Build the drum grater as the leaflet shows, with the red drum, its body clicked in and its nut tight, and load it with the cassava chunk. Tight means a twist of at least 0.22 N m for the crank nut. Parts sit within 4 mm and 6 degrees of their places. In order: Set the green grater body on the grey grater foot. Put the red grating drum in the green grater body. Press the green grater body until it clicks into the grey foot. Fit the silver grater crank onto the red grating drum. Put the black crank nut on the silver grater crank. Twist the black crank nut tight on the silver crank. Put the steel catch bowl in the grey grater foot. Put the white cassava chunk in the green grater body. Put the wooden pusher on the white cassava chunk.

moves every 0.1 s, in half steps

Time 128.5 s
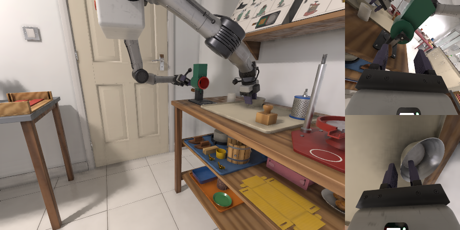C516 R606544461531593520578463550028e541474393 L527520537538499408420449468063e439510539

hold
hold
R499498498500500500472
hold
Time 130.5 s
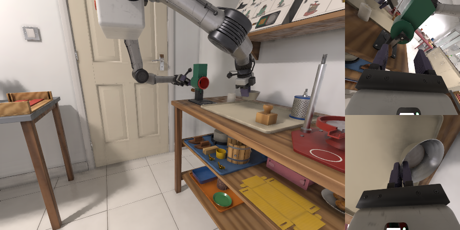C516 R598534461529593522573463558007e541471383 L527520537538499408420449468063e439510539

R389484489500458500500
R384482487500456500500
R380484489500458500500
R380486493500460500500
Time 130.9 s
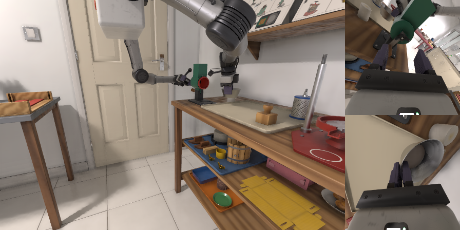C516 R570530458521593531549463579007e537471368 L527520537538499408420449468063e439510539

R391494501501460502500
R407506511501464502500
R437518525500474500500
R463528534500482500500
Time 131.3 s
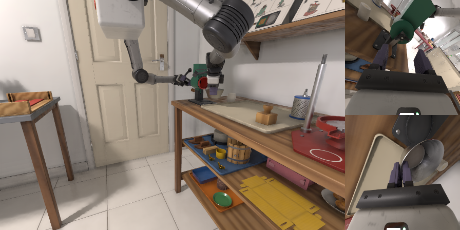C516 R552532461513593534529463588007e534472365 L527520537538499408420449468063e439510539

R481530534 L501500502
R488524526
R494516514
R498506505502500499500
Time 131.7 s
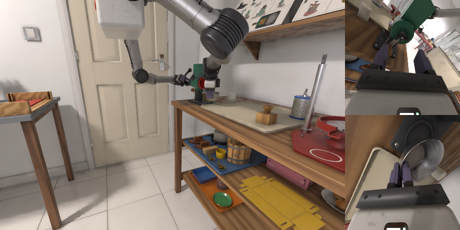C516 R550537466512593535527463589007e534476370 L527520537538499408420449468063e439510539

hold
hold
hold
R494502514
R488504529
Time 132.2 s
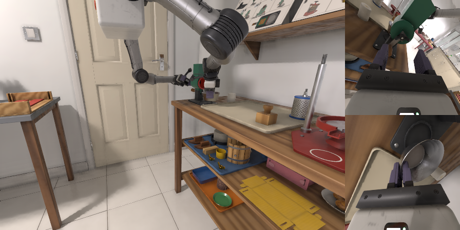C516 R550537466512593535527463589007e534476371 L527520537538499408420449468063e439510539

R483508538
R485510537
R488514526
R494518514
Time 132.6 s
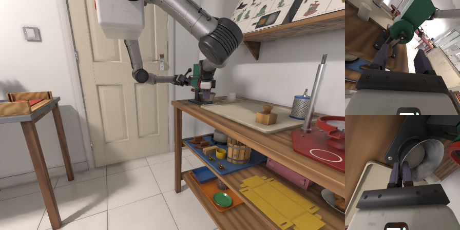C516 R546540474512593535527463589007e533480378 L527520538538499408420449468063e439510539

R498516505500500500500
R500512500
hold
hold
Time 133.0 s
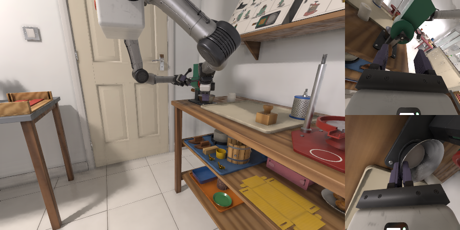C516 R546542474512593535527463589007e533481379 L527520537538499408420449468063e439510539

hold
hold
hold
R501500502
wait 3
R500500500500500500517
hold
hold
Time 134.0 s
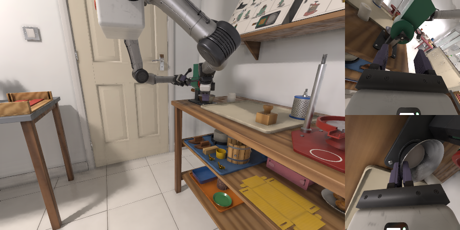C516 R546542475512593535527463589011e533481379 L527520537538499408420449468063e439510539

hold
hold
hold
R501490497
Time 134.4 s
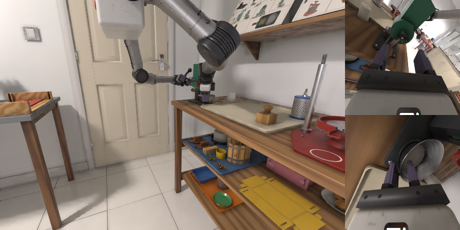C516 R546542475512593535527463589024e533481379 L527520537538499408420449468063e439510539

R497472490
R503452483496494496538
R511432477490484485500
R538424487483472475500
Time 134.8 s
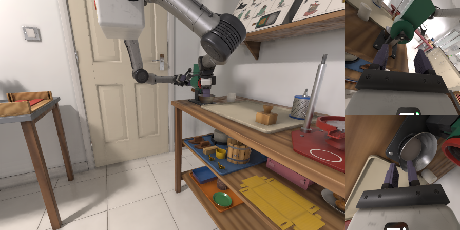C516 R546535472513593534523464590024e536476376 L527520537538499408420449468063e439510539

R574430505477460467500
R603450531474452462500
R612476554476450461500
R607494562479450463500
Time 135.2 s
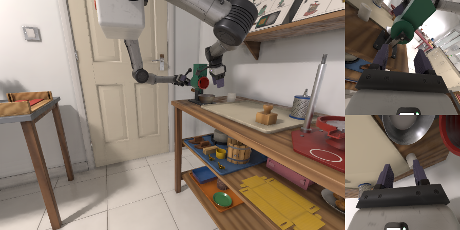C516 R567522477531592524481481596052e546464386 L527520537538499408420449468063e439510539

R598502562483450466500
R581502551487456473500
R557496534491468482500
R534494519496482488500
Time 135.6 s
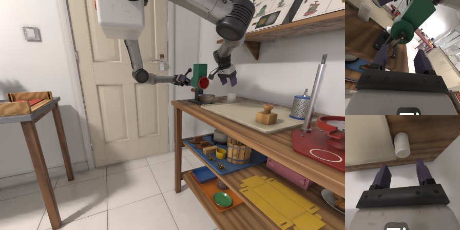C516 R584521488541588526449498586062e550459399 L527520538538499408420449468063e439510539

R515498508499492494500
hold
hold
hold
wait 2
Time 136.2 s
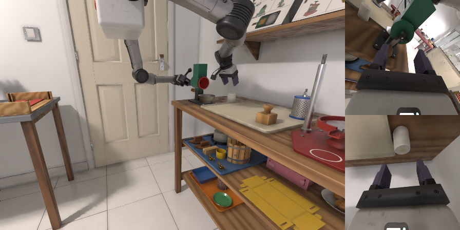C516 R586521489542587527446500584062e551458400 L527520537538499408420449468063e439510539

R509518504
R519536511
R525552519
R528558520
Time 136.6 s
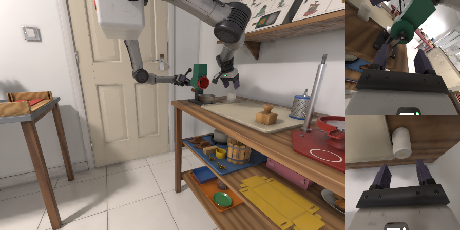C516 R590528491542587527446500584062e549461404 L527520537538499408420449468063e439510539

R523550515
R516532510
R507514505
hold
